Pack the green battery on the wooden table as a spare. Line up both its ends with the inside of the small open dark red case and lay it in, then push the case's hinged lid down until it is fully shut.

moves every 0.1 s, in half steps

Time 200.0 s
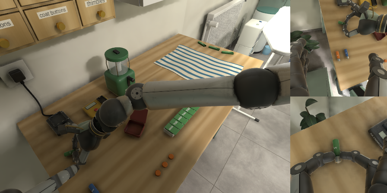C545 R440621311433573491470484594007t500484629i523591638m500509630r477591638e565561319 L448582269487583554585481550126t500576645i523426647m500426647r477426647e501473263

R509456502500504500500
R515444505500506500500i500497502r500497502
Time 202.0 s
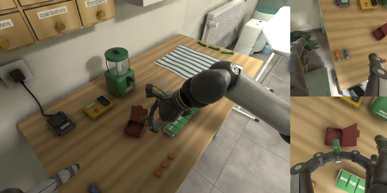C545 R503603331446580526522483596007t500484629i523580644m500509631r477580644e609591310 L448582269487583554585481550126t500576645i523426647m500426647r477426647e501473263

Ri500507497r500507497
Ri500506497r500506497
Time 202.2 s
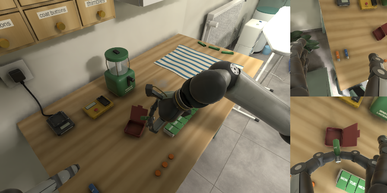C545 R503603331446580526522483596007t500484629i523585642m500509631r477585642e608591310 L448582269487583554585481550126t500576645i523426647m500426647r477426647e501473263

R498502500503500495500
R486508503505500488500
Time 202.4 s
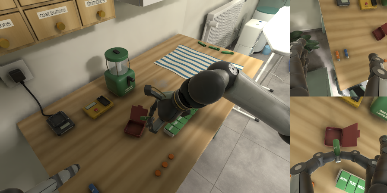C545 R503603331448581527521481596007t500484629i523587641m500509631r477587641e608591310 L448582269487583554585481550126t500576645i523426647m500426647r477426647e501473263

R479512505506502484500
R475516506508502482500
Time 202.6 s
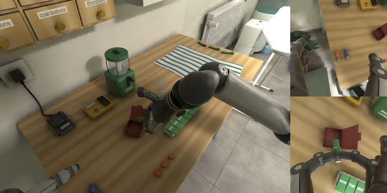C545 R500605332454584530521478595007t500484629i523587641m500509631r477587641e603590311 L448582269487583554585481550126t500576645i523426647m500426647r477426647e501473263

R475516506509502479500
R477516506509502479500
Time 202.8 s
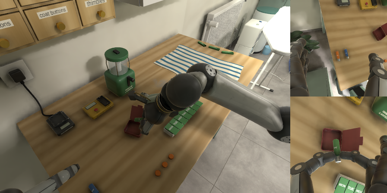C545 R498607333459585532520474595007t500484629i523587640m500509631r477587640e598587312 L448582269487583554585481550126t500576645i523426647m500426647r477426647e501473263

R476516504508502482500
R479518505506504482500
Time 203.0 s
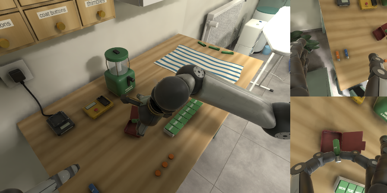C545 R494610333468588536518469593007t500484629i523587640m500509631r477587640e593585314 L448582269487583554585481550126t500576645i523426647m500426647r477426647e501473263

R481520505504504483500i500501499r500501499
R484524504503504485500
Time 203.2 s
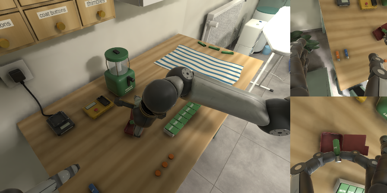C545 R492612334474589537517466593007t500484629i523588640m500509631r477588640e588582314 L448582269487583554585481550126t500576645i523426647m500426647r477426647e501473263

R491524504500504490500
R497522503499502494500
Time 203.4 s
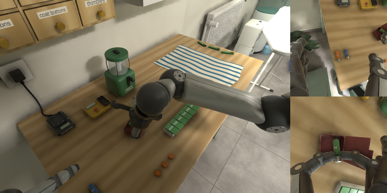C545 R491615335478590537517466592007t500484629i523588640m500509631r477588640e586580315 L448582269487583554585481550126t500576645i523426647m500426647r477426647e501473263

R500520500
R502518501
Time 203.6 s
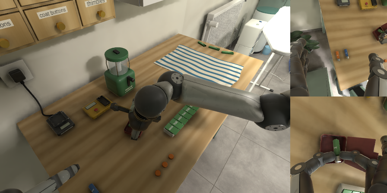C545 R491618334479590537517466592007t500484629i523588640m500509631r477588640e585579317 L448582269487583554585481550126t500576645i523426647m500426647r477426647e501473263

R502512501500500500500
hold
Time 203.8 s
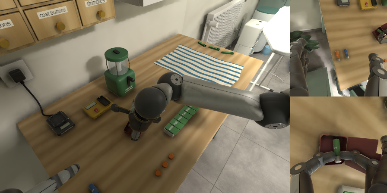C545 R491619335479590537517466592007t500484629i523588640m500509631r477588640e586579318 L448582269487583554585481550126t500576645i523426647m500426647r477426647e501473263

hold
hold
hold
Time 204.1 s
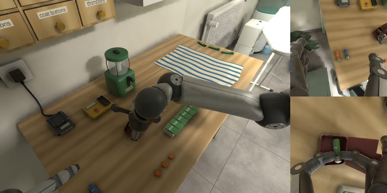C545 R491619335479590537517466592007t500484629i523588640m500509631r477588640e586579318 L448582269487583554585481550126t500576645i523426647m500426647r477426647e501473263

hold
R501500498
hold
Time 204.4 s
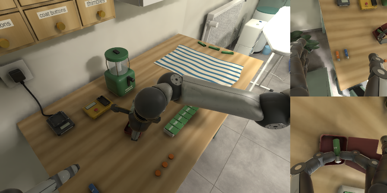C545 R491619335479590537517466592007t500485629i523588640m500509631r477588640e586579318 L448582269487583554585481550126t500576645i523426647m500426647r477426647e501473263

Rt500503499m500494497
Ri500499501m500495497r500499501
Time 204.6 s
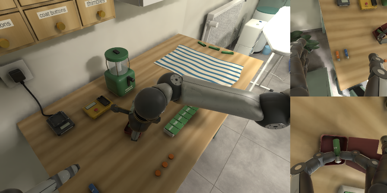C545 R490619334479590537517466592007t500485629i523588640m500509631r477588640e586579318 L448582269487583554585481550126t500576645i523426647m500426647r477426647e501473263

Rm500494497
Rt500502499m500497498
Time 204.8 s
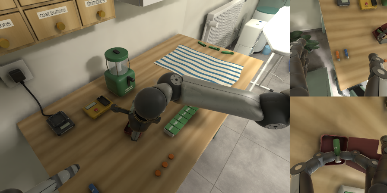C545 R490619334479590537517466592007t500485629i523588640m500509631r477588640e586579318 L448582269487583554585481550126t500576645i523426647m500426647r477426647e501473263

R502498500t500500499i500500499m500499500r500500499
Rt500499500i500501499m500501500r500501499
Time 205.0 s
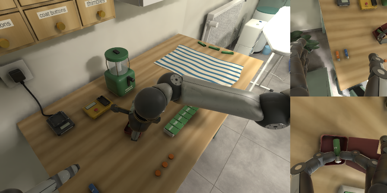C545 R490619334479590537517466593007t500485629i523587640m500509631r477587640e586579318 L448582269487583554585481550126t500576645i523426647m500426647r477426647e501473263

Ri500501499r500501499
Rt500498500m500502500
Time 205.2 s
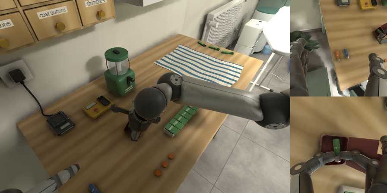C545 R490619334479590537517466592008t500484629i523588640m500510631r477588640e586579318 L448582269487583554585481550126t500576645i523426647m500426647r477426647e501473263

Rt500497500m500502500
Rt500495500m500504500
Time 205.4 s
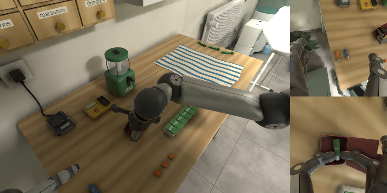C545 R490619334479590537517466592010t500484629i523588639m500511631r477588639e586579318 L448582269487583554585481550126t500576645i523426647m500426647r477426647e501473263

Rt500495500
Rt500495500
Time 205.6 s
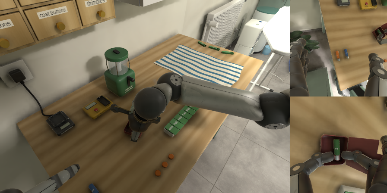C545 R490619334479590537517466592015t500481629i523588639m500513631r477588639e586579318 L448582269487583554585481550126t500576645i523426647m500426647r477426647e501473263

hold
Rt500499500
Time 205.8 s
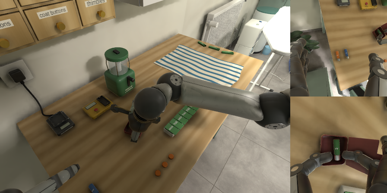C545 R490619334479590537517466592018t500479629i523588639m500514631r477588639e586579318 L448582269487583554585481550126t500576645i523426647m500426647r477426647e501473263

Rt500501501
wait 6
R502498501
hold
hold
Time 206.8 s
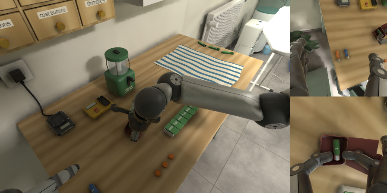C545 R490619335479590537517466592017t500480629i523588639m500514631r477588639e585579318 L448582269487583554585481550126t500576645i523426647m500426647r477426647e501473263

hold
R504480501t500497500i500505497m500505500r500505497
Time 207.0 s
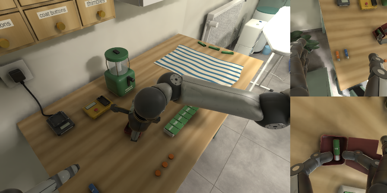C545 R490619335479590537517466592017t500480629i523588639m500514631r477588639e585579318 L448582269487583554585481550126t500576645i523426647m500426647r477426647e501473263

R504464501500500502500t500493500i500509494m500509499r500509494
R502458500496502509500t500492500i500511492m500510499r500511492
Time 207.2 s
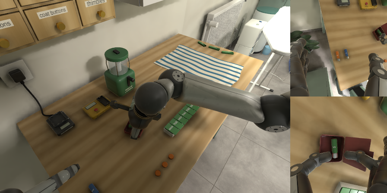C545 R490614335478590537518467593026t500476629i523594636m500520631r477594636e585580316 L448582269487583554585481550126t500576645i523426647m500426647r477426647e501473263

R500460502491504514500t500495500i500509493m500507500r500509493
R501468504488506519500t500498499i500506495r500506495
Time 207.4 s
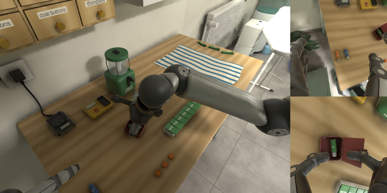C545 R490610335473590534522472593033t500473629i523599632m500524631r477599632e586581314 L448582269487583554585481550126t500576645i523426647m500426647r477426647e501473263

R500476508487508524500i500504497r500504497
R502480508488510526500e524510513
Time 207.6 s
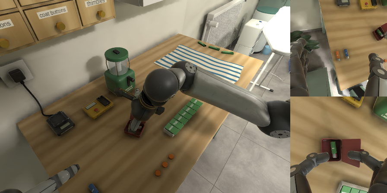C545 R490608336465589530527479594034t500473628i523602629m500525631r477602629e589583313 L448582269487583554585481550126t500576645i523426647m500426647r477426647e501473263

R502480508488510528500t500500501e525508519
R507480519490508525500e531508519
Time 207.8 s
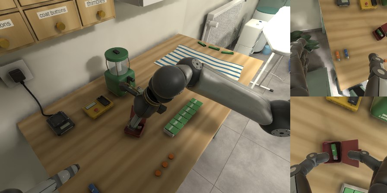C545 R490606337457586528532486594034t500473629i523603629m500525631r477603629e591584315 L448582269487583554585481550126t500576645i523426647m500426647r477426647e501473263

R512480532491508521500
R517490545495506512500
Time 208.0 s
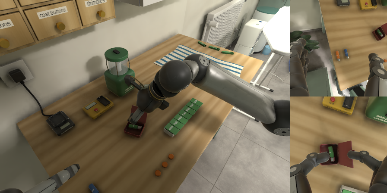C545 R491604341452584527536491593034t500473629i523603629m500525631r477603629e595585316 L448582269487583554585481550126t500576645i523426647m500426647r477426647e501473263

R521504553
R518522539500500502500
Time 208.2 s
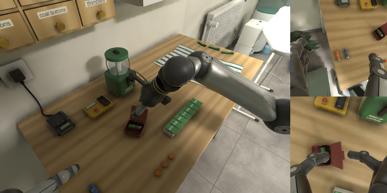C545 R493605347452584527536491593034t500473629i523603629m500525631r477603629e597585317 L448582269487583554585481550126t500576645i523426647m500426647r477426647e501473263

R510536518
R505532503
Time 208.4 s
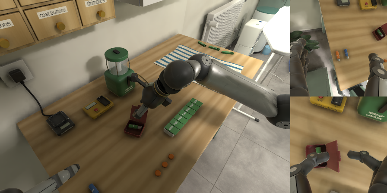C545 R494610348452583527536491593034t500473629i523603629m500525631r477603629e601585322 L448582269487583554585481550126t500576645i523426647m500426647r477426647e501473263

R498522490
R496510482
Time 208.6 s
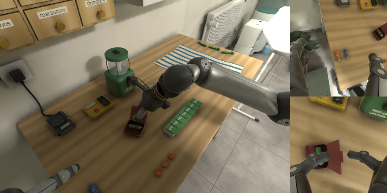C545 R493612347452583527536491593034t500473629i523603629m500525631r477603629e603585324 L448582269487583554585481550126t500576645i523426647m500426647r477426647e501473263

R496502482
R496496484
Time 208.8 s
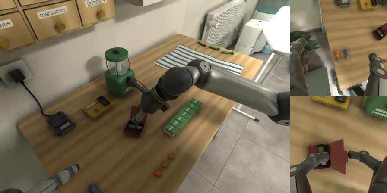C545 R492612345451583527536491593034t500473629i523603629m500525631r477603629e603585324 L448582269487583554585481550126t500576645i523426647m500426647r477426647e501473263

R497492486
R499490488
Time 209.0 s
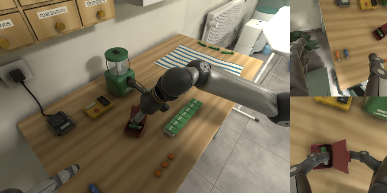C545 R492611344452583527536491593034t500473629i523603629m500525631r477603629e602585323 L448582269487583554585481550126t500576645i523426647m500426647r477426647e501473263

R499490486
R496490484e485496499
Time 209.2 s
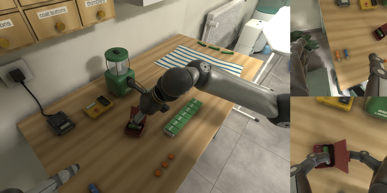C545 R491610342451583527536491593034t500473629i523603629m500525631r477603629e601585322 L448582269487583554585481550126t500576645i523426647m500426647r477426647e501473263

R496492484e486494501
R497494486
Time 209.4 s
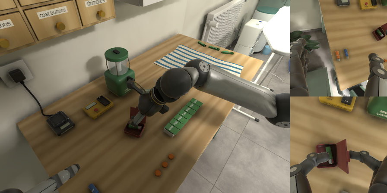C545 R491610340452583527536491593034t500473629i523603629m500525631r477603629e600585322 L448582269487583554585481550126t500576645i523426647m500426647r477426647e501473263

R497496486
R496496484
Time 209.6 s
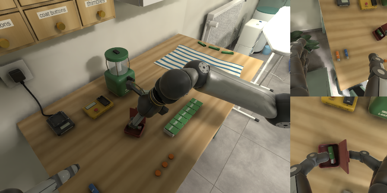C545 R490609339452583527536491593034t500473629i523603629m500525631r477603629e600584322 L448582269487583554585481550126t500576645i523426647m500426647r477426647e501473263

R496498482
R495500481e496500491
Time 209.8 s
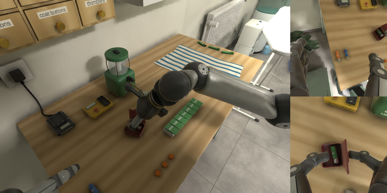C545 R489609337452583527536491593034t500473629i523603629m500525631r477603629e599584322 L448582269487583554585481550126t500576645i523426647m500426647r477426647e501473263

R495502481
R494504477
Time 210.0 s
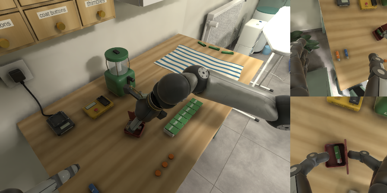C545 R489610335452583526536492593034t500473629i523603629m500525631r477603629e599585321 L448582269487583554585481550126t500576645i523426647m500426647r477426647e501473263

R492508477
R492512475
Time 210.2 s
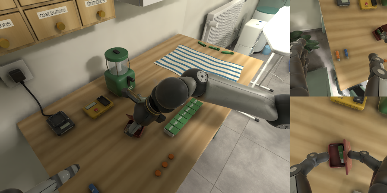C545 R487611332452583527536491593034t500473629i523603629m500525631r477603629e599584321 L448582269487583554585481550126t500576645i523426647m500426647r477426647e501473263

R492516477
R494522477
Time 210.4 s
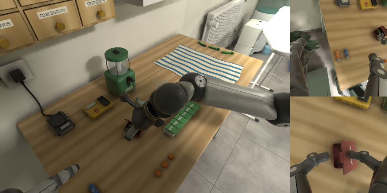C545 R486613329452583527536491593034t500473629i523603629m500525631r477603629e599584322 L448582269487583554585481550126t500576645i523426647m500426647r477426647e501473263

R495526479
R496526482e499498504
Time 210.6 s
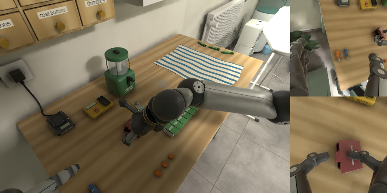C545 R486616328452583527536491593034t500473629i523603629m500525631r477603629e599583324 L448582269487583554585481550126t500576645i523426647m500426647r477426647e501473263

R497524486e500500502
R500520490
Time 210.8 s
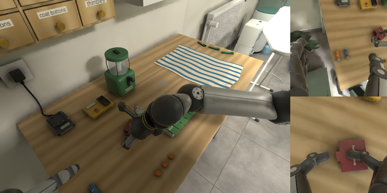C545 R485619326452583527536491593034t500473629i523603629m500525631r477603629e599583324 L448582269487583554585481550126t500576645i523426647m500426647r477426647e501473263

R501514496
hold
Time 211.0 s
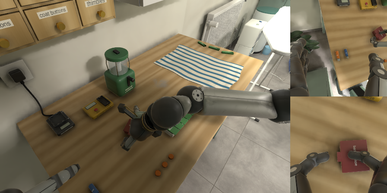C545 R485620326451583527536491593035t500473629i523603629m500525630r477603629e599583325 L448582269487583554585481550126t500576645i523426647m500426647r477426647e501473263

R504508499
hold
hold
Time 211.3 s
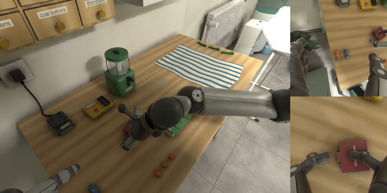C545 R485620326451583527536491593035t500473629i523603629m500525630r477603629e599583325 L448582269487583554585481550126t500576645i523426647m500426647r477426647e501473263

R504488499t500498500m500502502
R505468497t500495500m500506502
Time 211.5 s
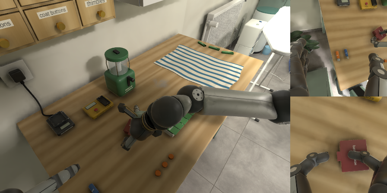C545 R485618326452583527536491593036t500472629i523603629m500526631r477603629e599583324 L448582269487583554585481550126t500576645i523426647m500426647r477426647e501473263

R509442496t500491503m500510504
R521428493t500489507m500511507
